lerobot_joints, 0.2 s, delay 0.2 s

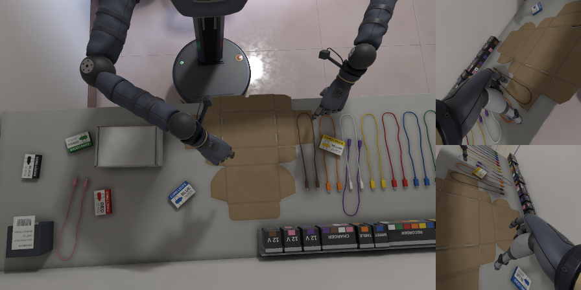R joints 80 26 -74 82 80 -62 0, 615 -20 969, 0 1 -100, 58 82 1, 63, tips 15 -8 124, 15 96 126, 6 44 75, -10 40 67, -22 39 60. L joints 52 86 -60 114 85 -46 -1, 481 365 920, 2 -1 -100, -88 47 -2, 62, tips 15 8 124, 15 -96 126, 6 -44 74, -10 -40 67, -21 -39 59. Torso joints 663. Base. Camera 712 -42 1778, -14 2 -99, 9 100 1
{"right_j1.pos": 80.0, "right_j2.pos": 26.0, "right_j3.pos": -74.5, "right_j4.pos": 82.3, "right_j5.pos": 80.0, "right_j6.pos": -62.3, "right_j7.pos": -0.5, "right_grip.pos": 65, "right_thumb_x.pos": 15.1, "right_thumb_y.pos": -7.9, "right_thumb_z.pos": 123.8, "right_index_x.pos": 15.4, "right_index_y.pos": 96.2, "right_index_z.pos": 125.9, "right_middle_x.pos": 6.0, "right_middle_y.pos": 43.7, "right_middle_z.pos": 74.6, "right_ring_x.pos": -9.6, "right_ring_y.pos": 39.9, "right_ring_z.pos": 66.7, "right_little_x.pos": -21.6, "right_little_y.pos": 39.5, "right_little_z.pos": 59.7, "left_j1.pos": 52.2, "left_j2.pos": 85.7, "left_j3.pos": -59.7, "left_j4.pos": 113.5, "left_j5.pos": 85.1, "left_j6.pos": -46.1, "left_j7.pos": -0.6, "left_grip.pos": 65, "left_thumb_x.pos": 15.1, "left_thumb_y.pos": 7.6, "left_thumb_z.pos": 123.8, "left_index_x.pos": 15.4, "left_index_y.pos": -96.2, "left_index_z.pos": 125.9, "left_middle_x.pos": 6.0, "left_middle_y.pos": -43.6, "left_middle_z.pos": 74.5, "left_ring_x.pos": -9.8, "left_ring_y.pos": -39.8, "left_ring_z.pos": 66.5, "left_little_x.pos": -21.1, "left_little_y.pos": -39.2, "left_little_z.pos": 59.5, "t1.pos": 662.6, "forward.pos": 0.0, "left.pos": 0.0, "turn_left.pos": 0.0}

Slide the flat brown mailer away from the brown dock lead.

{"right_j1.pos": 77.5, "right_j2.pos": 25.7, "right_j3.pos": -75.2, "right_j4.pos": 81.8, "right_j5.pos": 78.2, "right_j6.pos": -60.1, "right_j7.pos": -0.9, "right_grip.pos": 48, "right_thumb_x.pos": 15.2, "right_thumb_y.pos": 2.9, "right_thumb_z.pos": 124.6, "right_index_x.pos": 15.4, "right_index_y.pos": 84.5, "right_index_z.pos": 116.5, "right_middle_x.pos": 6.0, "right_middle_y.pos": 43.6, "right_middle_z.pos": 74.4, "right_ring_x.pos": -9.5, "right_ring_y.pos": 39.8, "right_ring_z.pos": 66.3, "right_little_x.pos": -21.5, "right_little_y.pos": 39.5, "right_little_z.pos": 59.2, "left_j1.pos": 50.3, "left_j2.pos": 85.2, "left_j3.pos": -60.9, "left_j4.pos": 112.7, "left_j5.pos": 83.7, "left_j6.pos": -43.4, "left_j7.pos": -0.9, "left_grip.pos": 45, "left_thumb_x.pos": 15.1, "left_thumb_y.pos": -3.0, "left_thumb_z.pos": 124.6, "left_index_x.pos": 16.4, "left_index_y.pos": -77.3, "left_index_z.pos": 107.1, "left_middle_x.pos": 6.0, "left_middle_y.pos": -43.5, "left_middle_z.pos": 74.4, "left_ring_x.pos": -9.8, "left_ring_y.pos": -40.2, "left_ring_z.pos": 65.7, "left_little_x.pos": -20.9, "left_little_y.pos": -39.2, "left_little_z.pos": 59.4, "t1.pos": 662.6, "forward.pos": 0.0, "left.pos": 0.0, "turn_left.pos": 0.0}
